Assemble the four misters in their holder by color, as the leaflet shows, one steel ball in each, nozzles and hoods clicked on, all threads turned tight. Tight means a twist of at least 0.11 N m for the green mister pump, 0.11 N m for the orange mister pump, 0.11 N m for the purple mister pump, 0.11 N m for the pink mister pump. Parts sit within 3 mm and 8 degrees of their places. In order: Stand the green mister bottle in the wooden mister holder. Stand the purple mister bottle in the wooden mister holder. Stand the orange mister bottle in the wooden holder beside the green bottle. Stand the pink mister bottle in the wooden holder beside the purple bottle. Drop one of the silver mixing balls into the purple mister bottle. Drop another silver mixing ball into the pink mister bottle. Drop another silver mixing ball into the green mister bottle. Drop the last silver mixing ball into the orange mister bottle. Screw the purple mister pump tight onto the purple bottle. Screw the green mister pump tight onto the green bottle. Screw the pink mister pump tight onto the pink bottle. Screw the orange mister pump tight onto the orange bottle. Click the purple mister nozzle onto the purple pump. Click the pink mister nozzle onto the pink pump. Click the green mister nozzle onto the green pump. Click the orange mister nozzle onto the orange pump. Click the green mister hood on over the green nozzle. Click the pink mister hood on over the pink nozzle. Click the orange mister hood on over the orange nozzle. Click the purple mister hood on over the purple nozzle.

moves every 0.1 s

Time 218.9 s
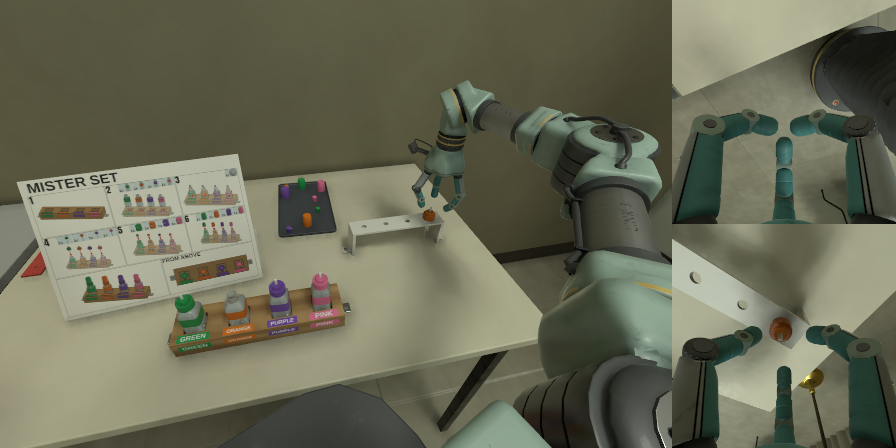C540 R565611400500600500597500525053t500465647i530517647m470517647e592550334 L392593266500600500594500535015t500516632i514492632m486492632e362551205

hold
hold
R497503498t500503500i498499500m502499500
R496508497t500506500i496498500m504497500
R495518497i496498500m504497500
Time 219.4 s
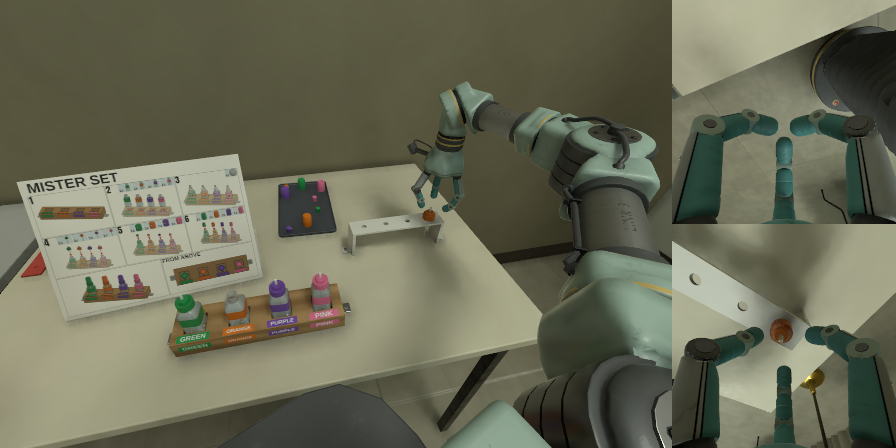C540 R564612400500600500597500524049t500468647i529516647m472516647e591550334 L392593266500600500593500535015t500516632i514492632m486492632e362551205

R497524497t500502499i498499499m502499499
R498524498t500505498i493496498m506496498
R499518498t500500499i498499500m501500500
R500510499t500499501m500500501
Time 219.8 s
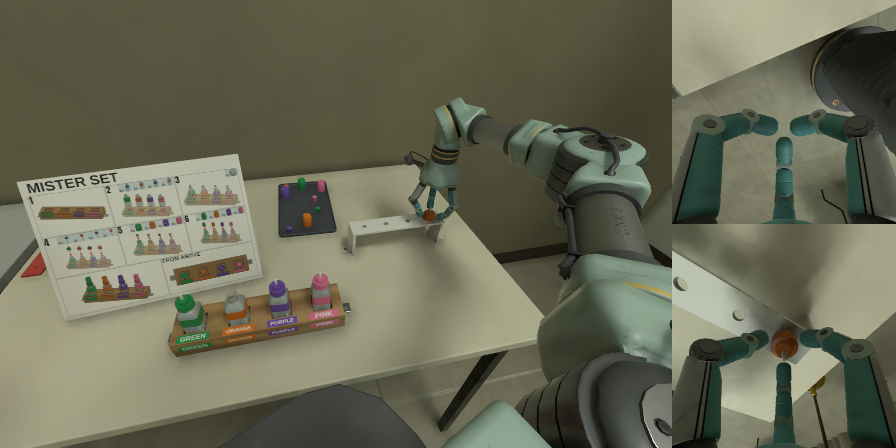C540 R564619400500600500597500524038t500473646i524514645m476513645e591553335 L392593266500600500593500535015t500516632i514492632m486492632e362551205

Rt500498501
hold
hold
hold
Rt500508500i493496500m504497500
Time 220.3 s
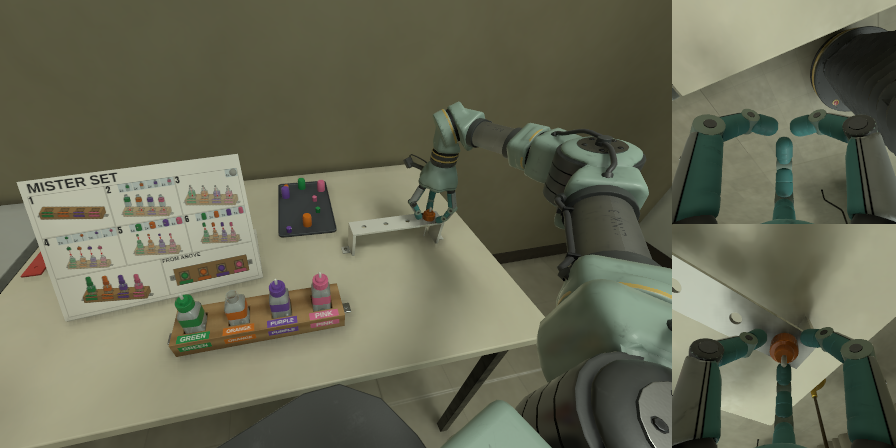C540 R564621400500600500597500524041t500471647i524514646m475514647e591554335 L392593266500600500594500535015t500516632i514492632m486492632e362551205

Rt500510500i492495500
Rt500505500i496498500m505497500
Rt500504500i496498500m505498500
Rt500501500i499500500m502499500
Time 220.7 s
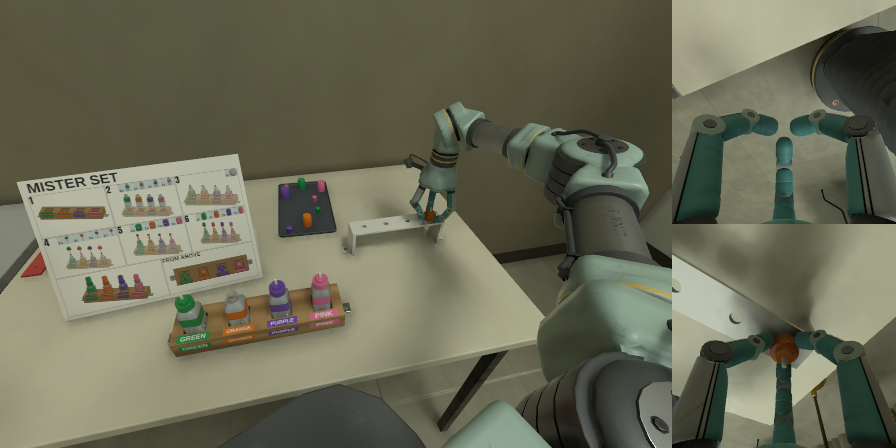C540 R564621400500600500597500524028t500479647i519511647m479512647e591554335 L392593266500600500593500535015t500516632i514492632m486492632e362551205

Rt500504499i495497498m505498498
Rt500507496i490495495m509495495
Rt500510495i487493493m513493493
R500495498m512493494
